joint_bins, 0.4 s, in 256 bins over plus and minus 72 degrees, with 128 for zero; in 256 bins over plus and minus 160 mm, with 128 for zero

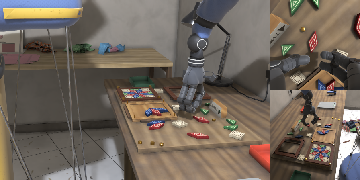R joints 85 19 -126 105 -55 -14 -40, 610 -47 58, 0 0 -100, -84 -54 0, 24, tips 0 -24 159, 15 23 160, -15 23 160. Torso joints 880. Camera 2 -1044 497, 33 89 -30, 94 -34 3

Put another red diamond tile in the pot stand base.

127 132 129 124 128 130 132 41 128 128 128 128 128 128 128 128 128 128
